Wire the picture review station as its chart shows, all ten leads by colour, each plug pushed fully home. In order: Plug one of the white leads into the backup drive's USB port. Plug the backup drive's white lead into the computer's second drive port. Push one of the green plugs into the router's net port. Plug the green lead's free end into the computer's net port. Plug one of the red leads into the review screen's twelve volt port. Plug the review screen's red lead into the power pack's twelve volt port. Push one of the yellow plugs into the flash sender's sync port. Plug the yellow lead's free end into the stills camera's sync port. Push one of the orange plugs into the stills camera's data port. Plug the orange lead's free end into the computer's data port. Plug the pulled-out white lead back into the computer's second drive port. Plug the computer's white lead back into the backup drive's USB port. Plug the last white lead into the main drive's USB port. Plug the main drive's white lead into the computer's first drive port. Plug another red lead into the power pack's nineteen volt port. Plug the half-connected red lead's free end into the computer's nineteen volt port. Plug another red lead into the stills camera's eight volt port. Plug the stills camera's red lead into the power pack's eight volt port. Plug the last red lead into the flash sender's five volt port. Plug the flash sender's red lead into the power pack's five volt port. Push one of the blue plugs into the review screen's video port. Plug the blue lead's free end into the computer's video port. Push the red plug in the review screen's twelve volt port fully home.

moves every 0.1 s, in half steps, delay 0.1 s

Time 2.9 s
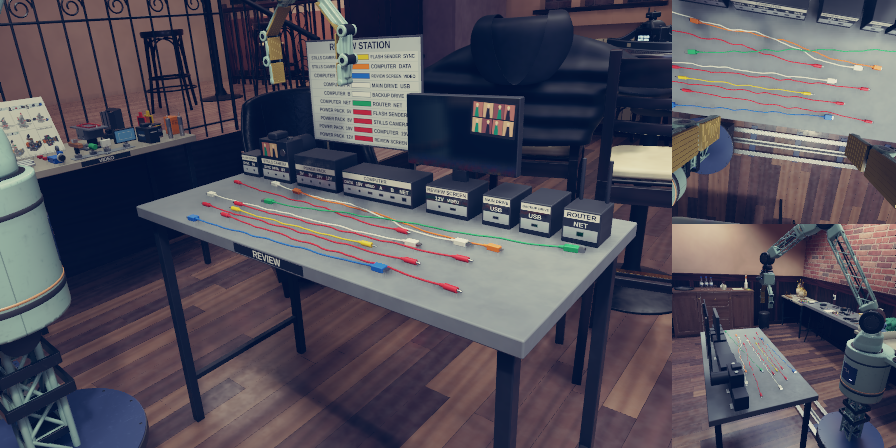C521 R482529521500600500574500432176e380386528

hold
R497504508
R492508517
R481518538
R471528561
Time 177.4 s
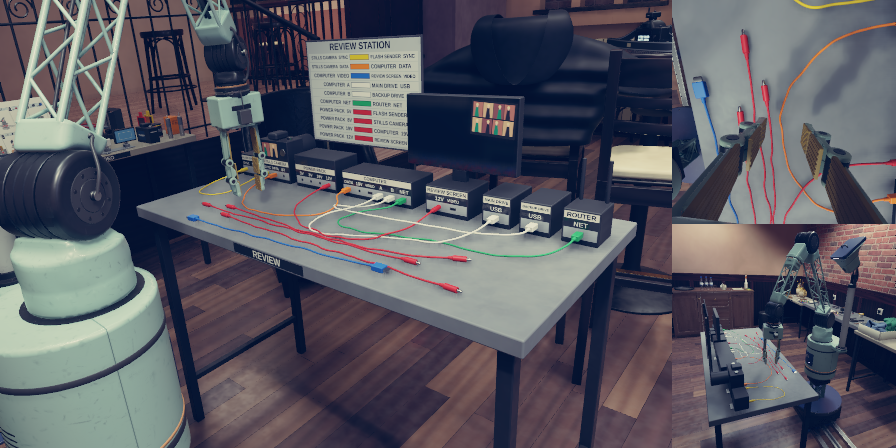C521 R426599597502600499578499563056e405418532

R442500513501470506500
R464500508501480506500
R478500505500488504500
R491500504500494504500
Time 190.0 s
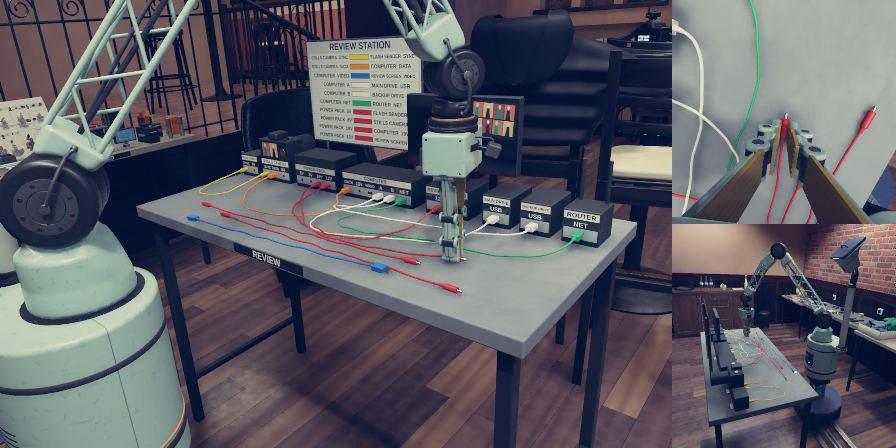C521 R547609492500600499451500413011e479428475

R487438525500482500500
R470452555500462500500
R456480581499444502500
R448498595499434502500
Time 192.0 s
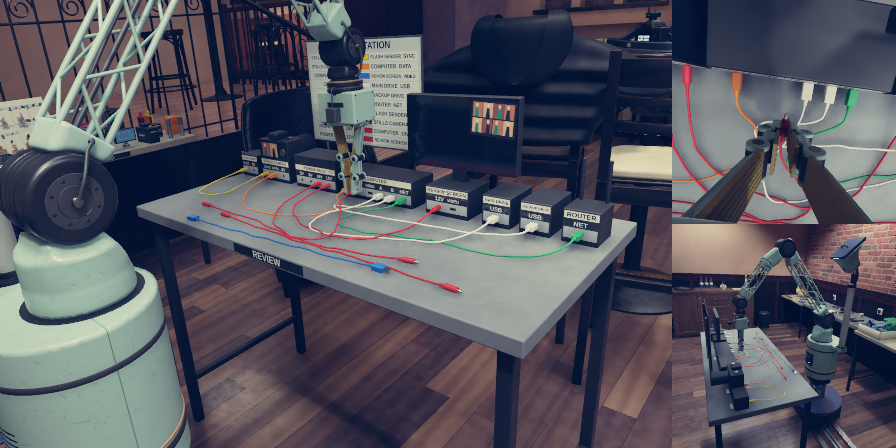C521 R500601584501600497573498432011e448429528

R501526555
R507522535
R505516518
R506508506
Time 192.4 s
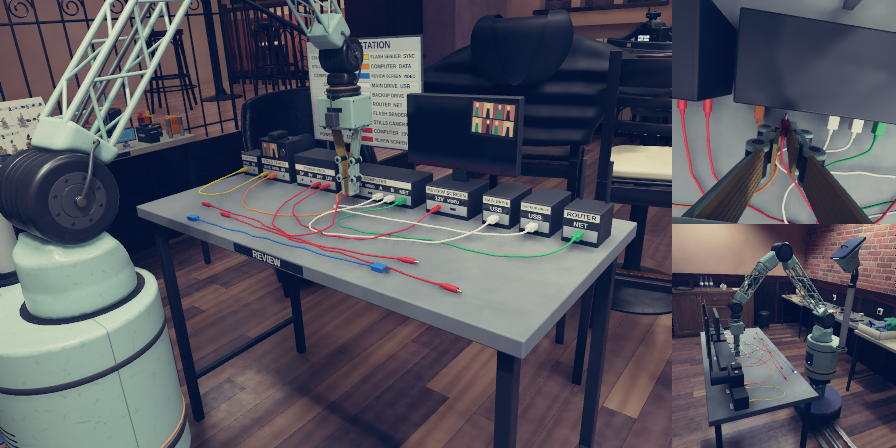C521 R499606594500600498573499432011e450434534

hold
hold
hold
R503500507
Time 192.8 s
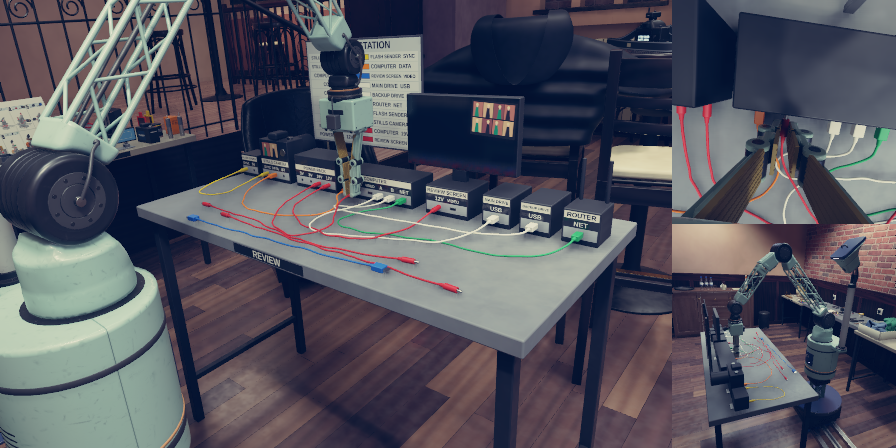C521 R500607594500600499573500432011e450434534

R505500510502500501500
R507500511
R508500510
R510502511501500498500
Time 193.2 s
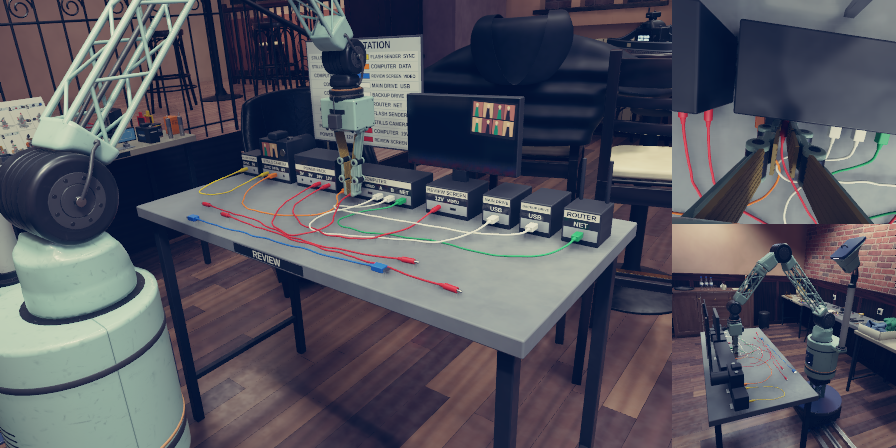C521 R501607596499600500573500432011e451435534

R511502512
R512502515
R514502516
hold
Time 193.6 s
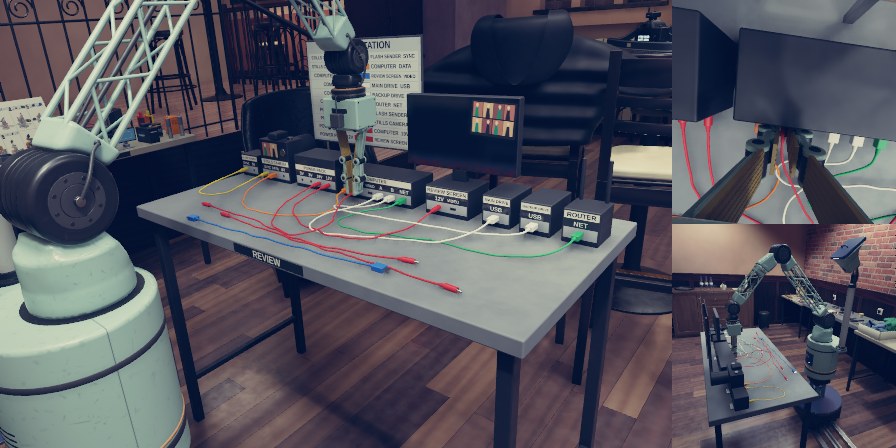C521 R502606598499600499573500432011e452437536

R510502511
hold
hold
R504502505
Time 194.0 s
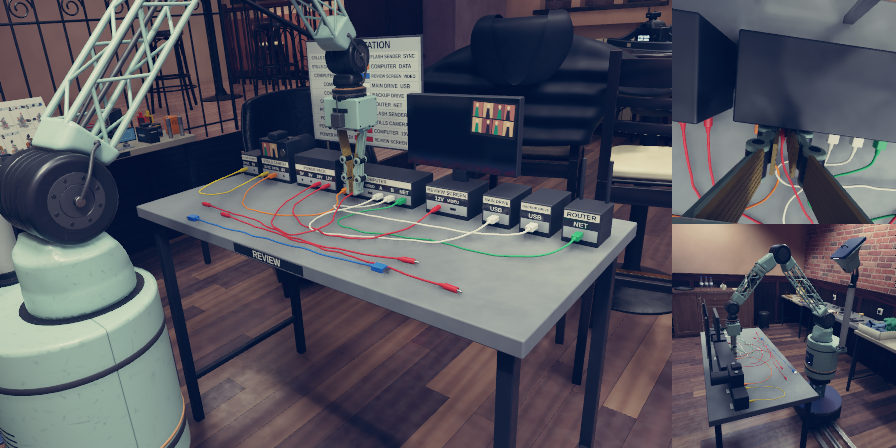C521 R502606598499600499573500432011e452437536

R498502499
R497502498
hold
R498500499
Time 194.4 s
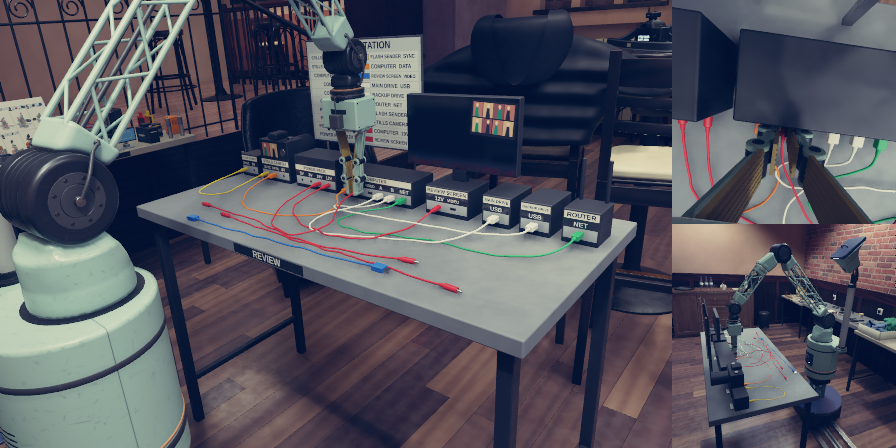C521 R502607597501600501573500432011e451436535

hold
R498500499500500500514
R498500499500500500508
hold
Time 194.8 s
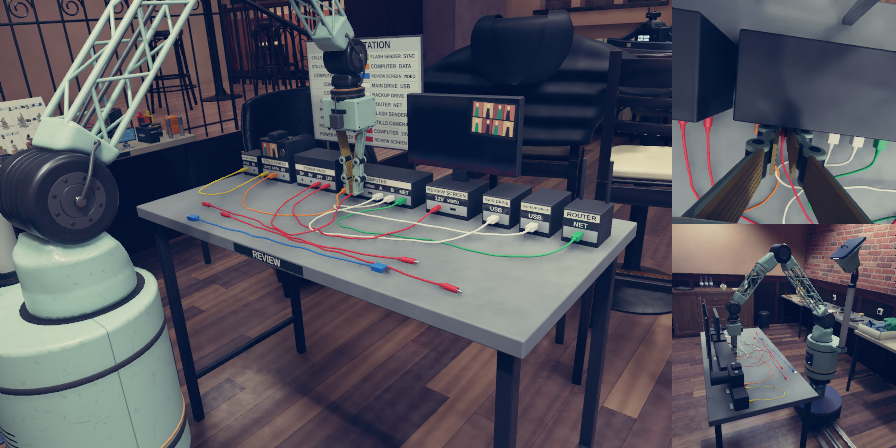C521 R502607597500600500573500432019e451436535

hold
hold
R498488499
R493476496
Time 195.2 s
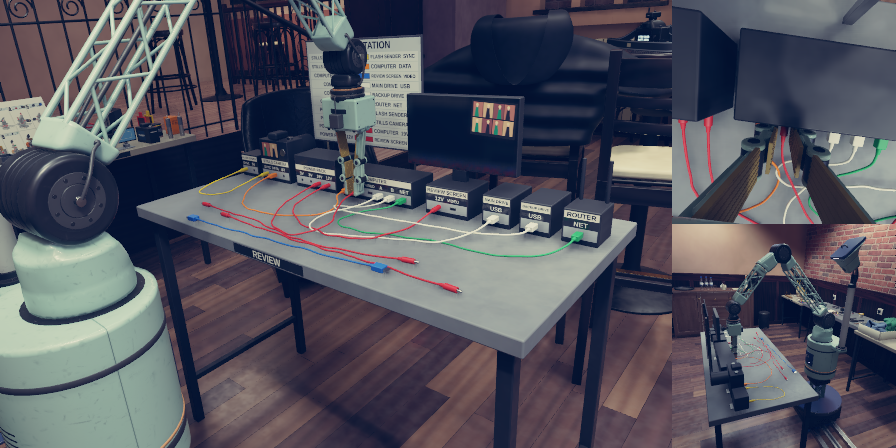C521 R502606597500600500573500432019e451435534

R470464491
R444462488499498502537
R412474490499488502500
R390492495500474500500
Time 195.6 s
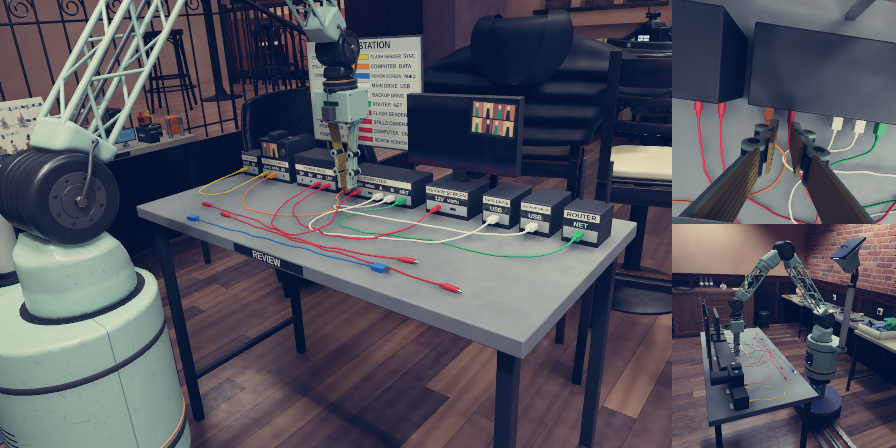C521 R493599596500600501574500433019e442428530

R376502505497458501500
R376502514497446501500
R379502521498440503500
R377500520500440504500
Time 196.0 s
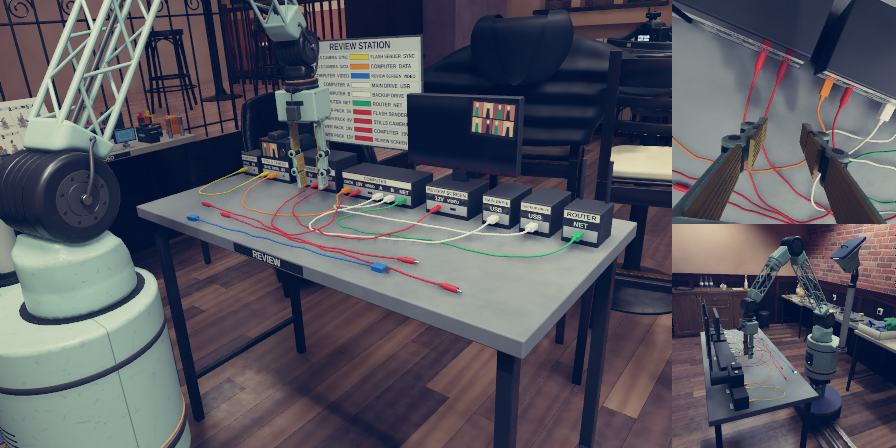C521 R467599597502600500592498461056e427423532

R377502522500438504500
R377500522500438504500
R379500521500438504500
R379502521500438504500
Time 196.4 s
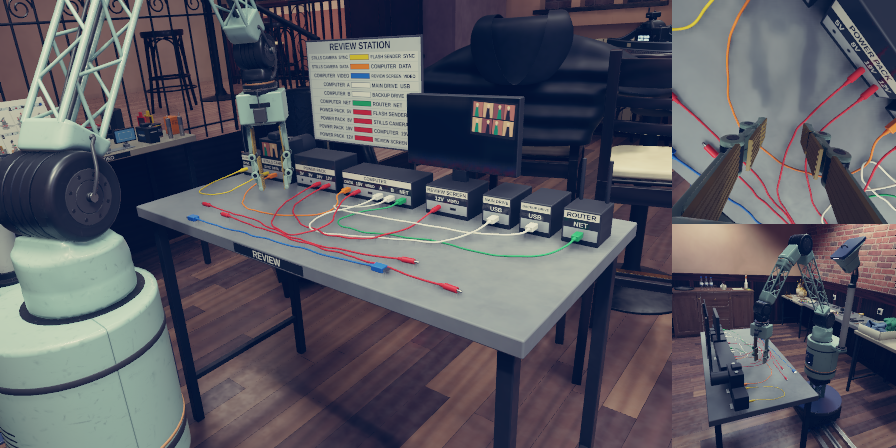C521 R441599602502600500600498507056e412420534

R379502521500440504500
R381502520499440506500
R391500519499444506500
R404502518500452504500
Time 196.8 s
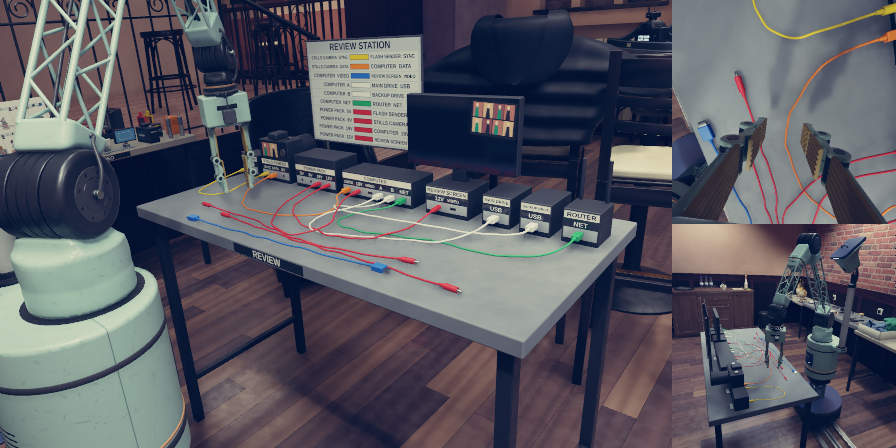C521 R415599606502600500586498550056e398420537

R420502514500460504500
R439500511501468506500
R461500509501480506500
R477500507500488504500
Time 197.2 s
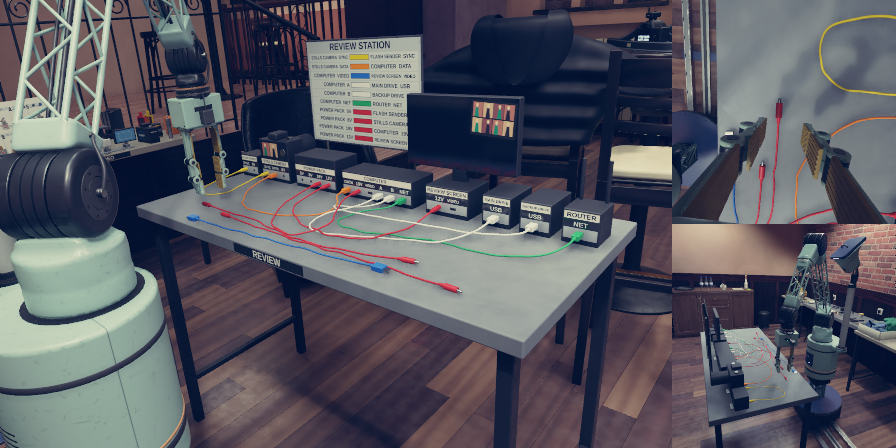C521 R399599608502600500569499572056e390420538

R490502505
hold
hold
R500500500
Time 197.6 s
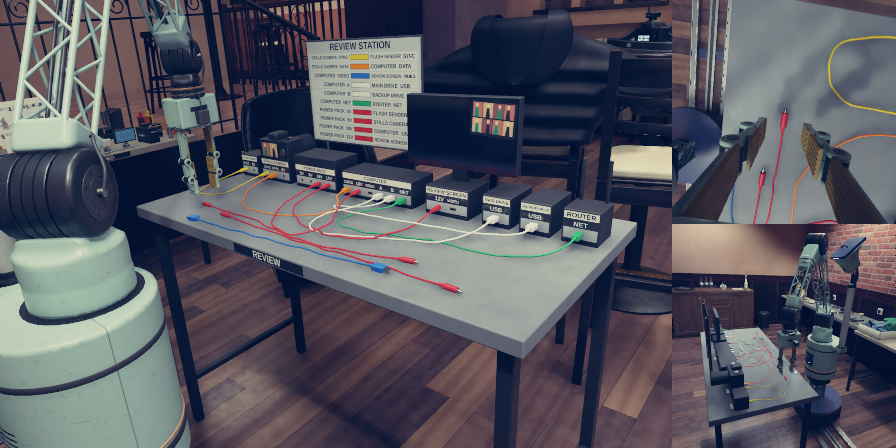C521 R397600609501600500567500574056e390420539

R500502500502500501465
R500514500
R500528500
R500542500500498500500
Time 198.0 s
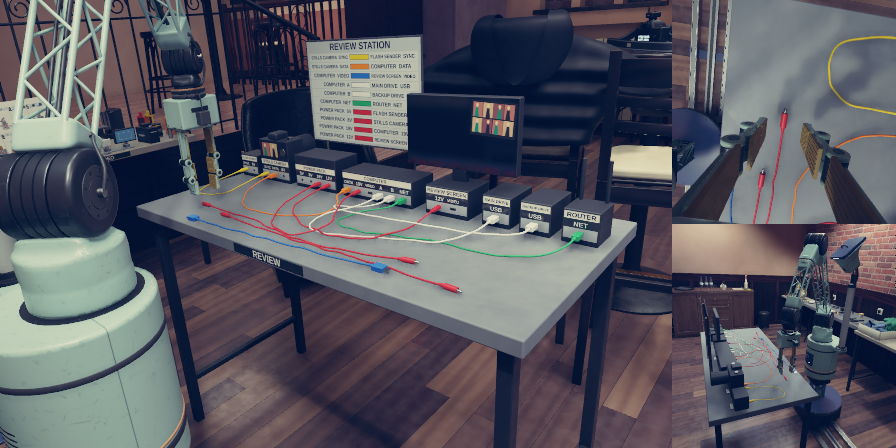C521 R397602609500600500567500574043e390422541

R500546500
R500538500
R498524499
R499510497
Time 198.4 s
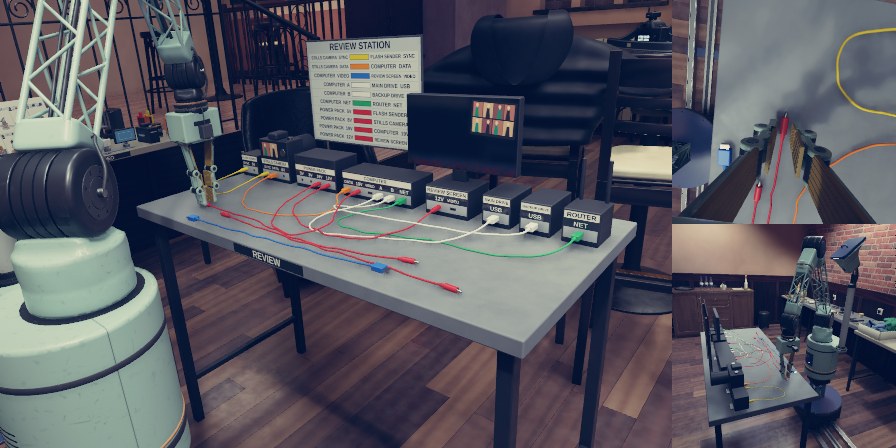C521 R397610609500600500566500575021e391426547

hold
hold
hold
R499500502500500500479
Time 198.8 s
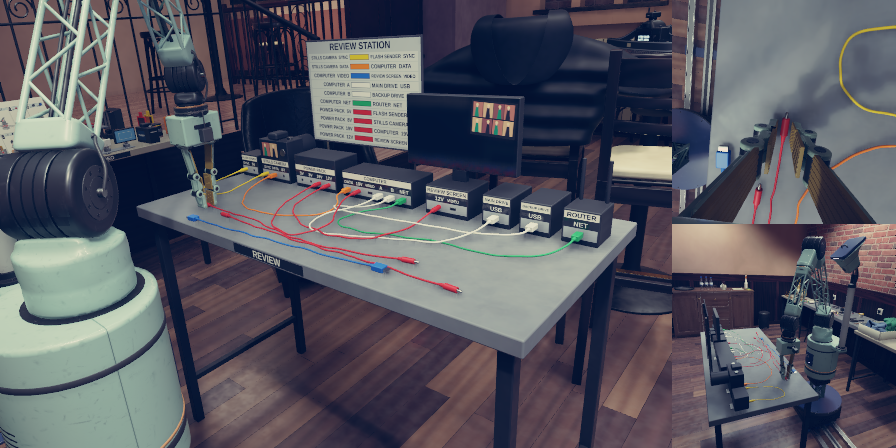C521 R397611609500600500566500575021e391426547

hold
R500500500
hold
hold
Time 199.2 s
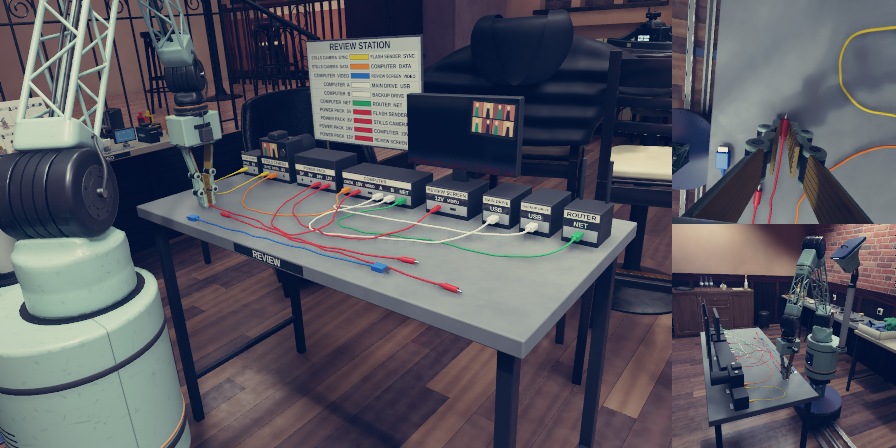C521 R397611609500600500566500575011e391426547

hold
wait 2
R500488500
R502472501
R508446505500510500500
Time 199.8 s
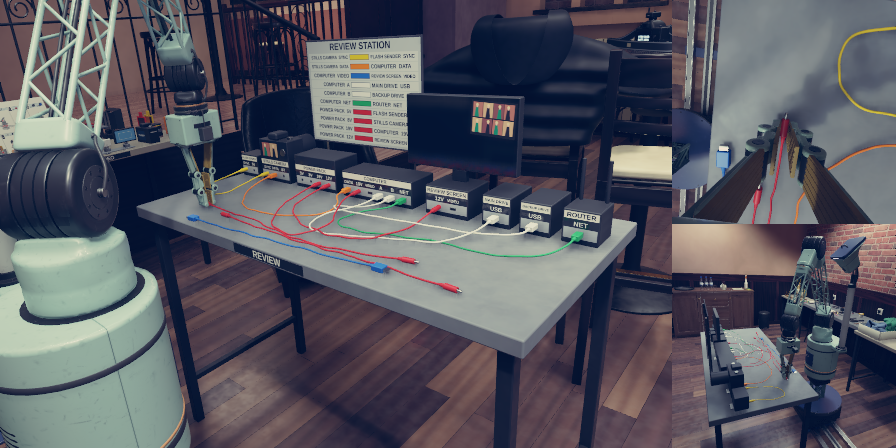C521 R397608609500600501566499575011e391424545

R519436514499522502500
R536454529499542502500
R550484545497560501500
R555502551497568501500
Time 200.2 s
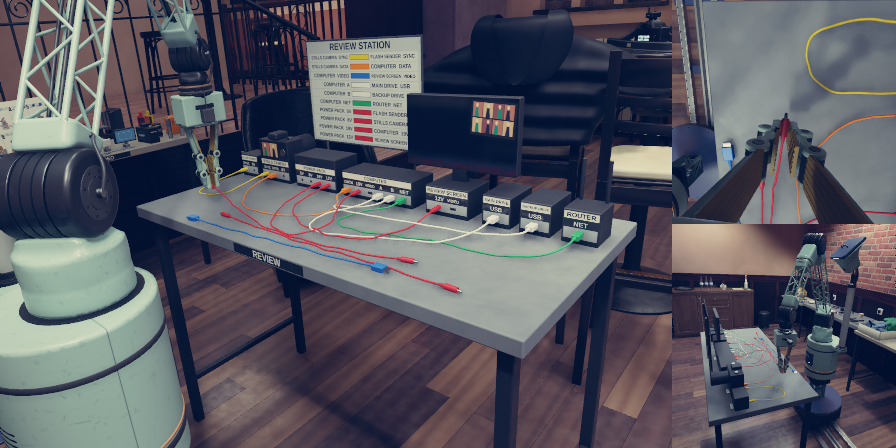C521 R404599615499600500585501552011e394422541

R558502550501570498500
R558502551502570497500
R556502549502570497500
R556502549502570497500
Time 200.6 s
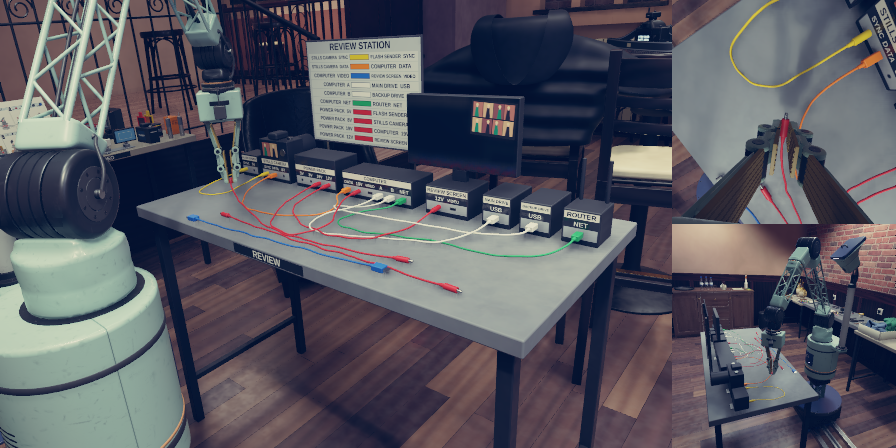C521 R416599626499600499600501501011e401428548

R557502548502570497500
R557502548501570498500
R558506551503568499500
R561510553504558498500
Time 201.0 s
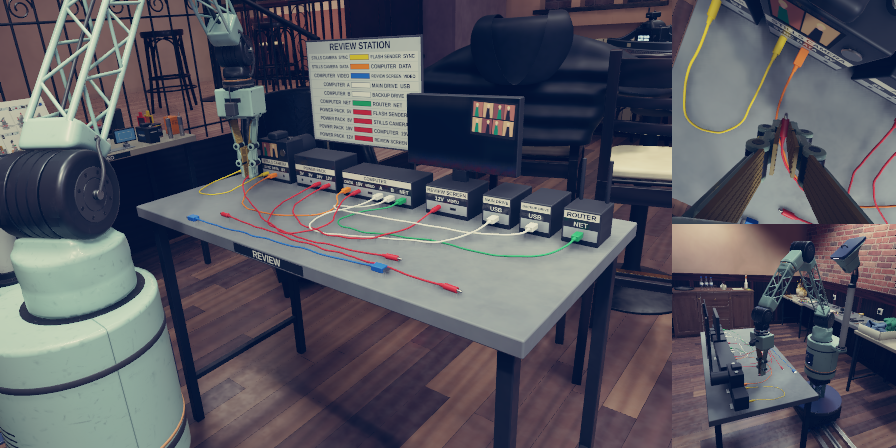C521 R428599636499600499587501450011e408434554

R562518555502546497500
R555526548502528497500
R542530538
R524524522
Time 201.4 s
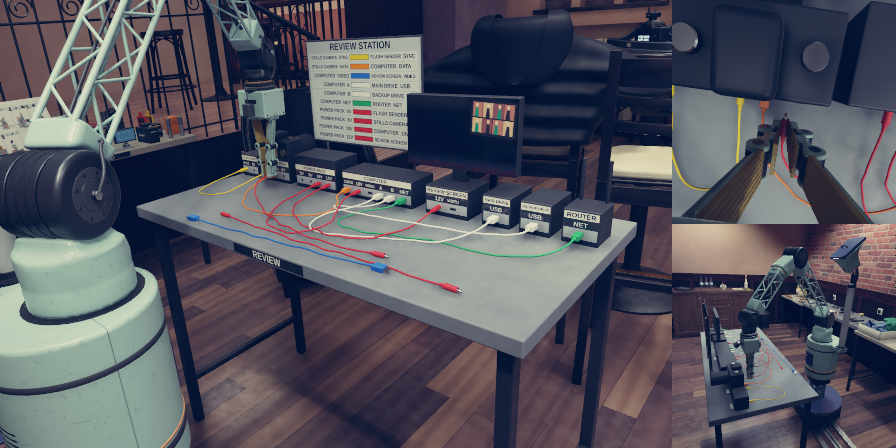C521 R440604646499600498573500431011e415443562

R513516513
R504510505
hold
hold
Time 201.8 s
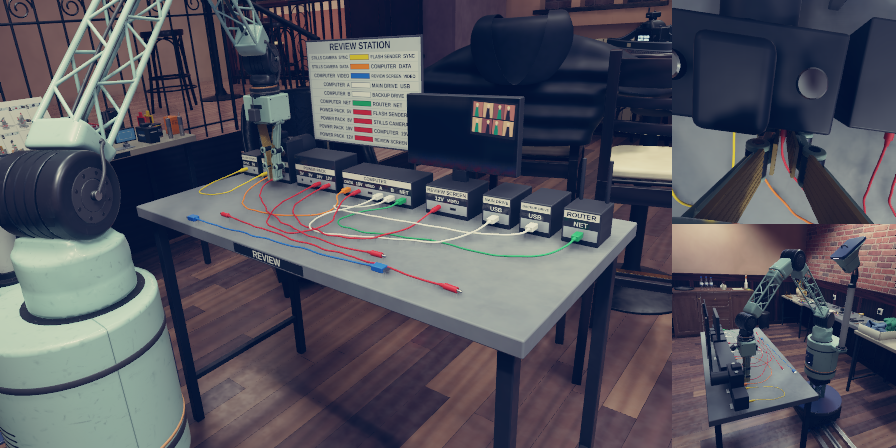C521 R442607648500600500573500432011e416444563

hold
R505500503
R509498508
R511498509
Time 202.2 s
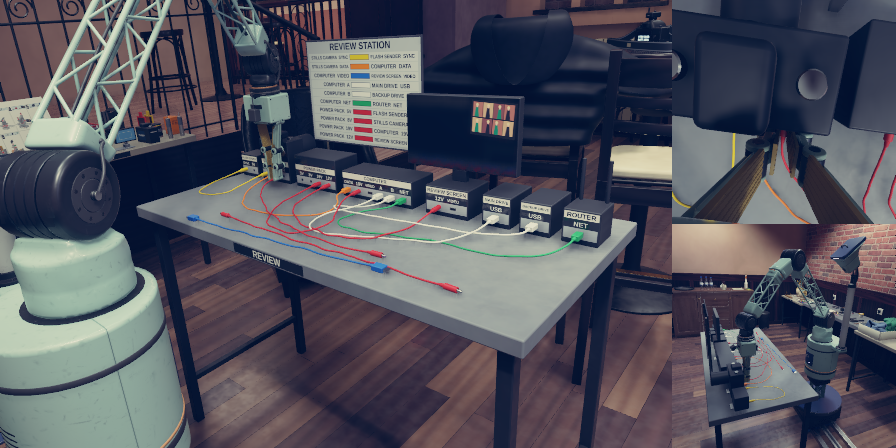C521 R443607649500600500573500432011e417445563

R508500510
R510500511
R511498512
R513500513
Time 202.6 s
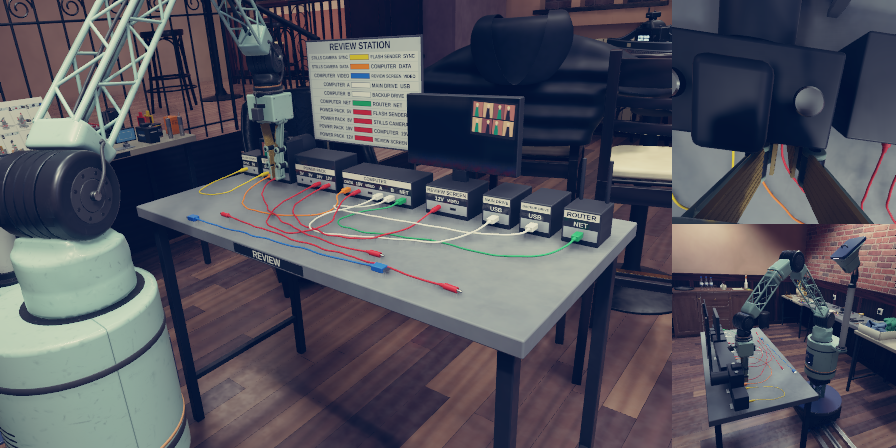C521 R444607650499600499573500432011e418447565

R512500515
R510500511
hold
R508498510
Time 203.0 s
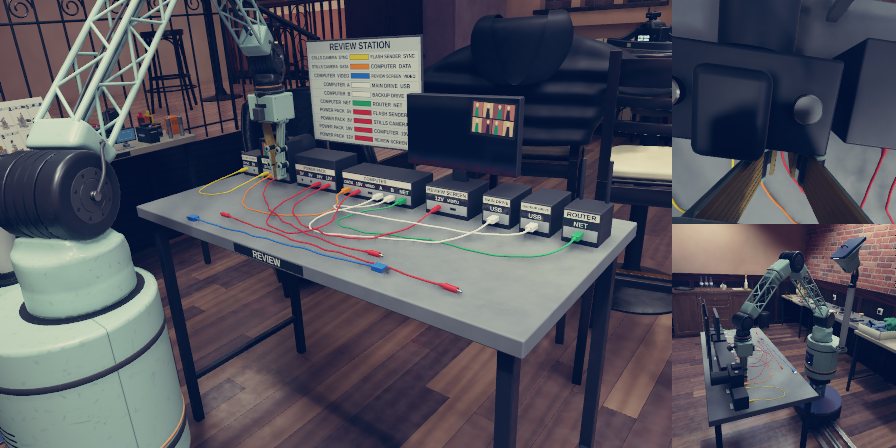C521 R445607651500600500573500432011e418447565

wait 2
R502498504
R499498497
R498498496
hold
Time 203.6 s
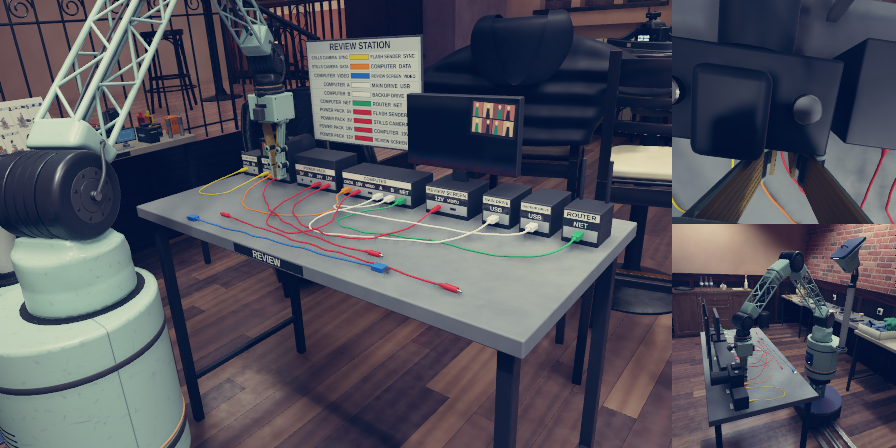C521 R445607651500600500573501432011e418446564

hold
R498498496499500502514
R498498496500500500508
hold
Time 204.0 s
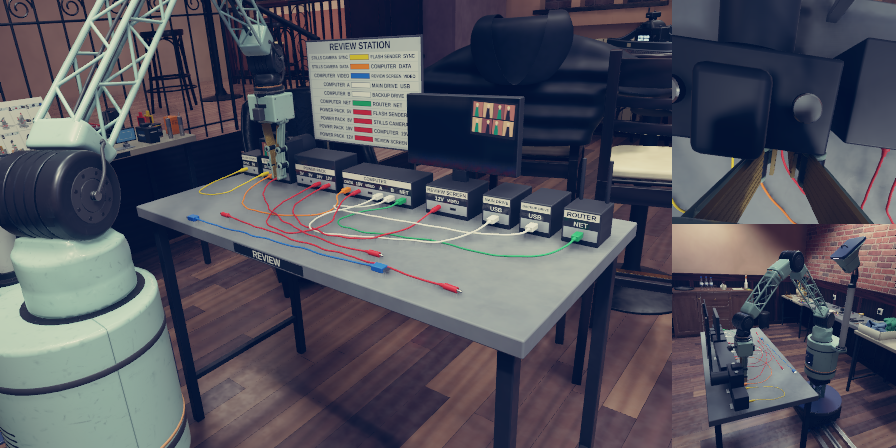C521 R445607651499600500573501432019e418446564

hold
hold
hold
R500494500
R499482497
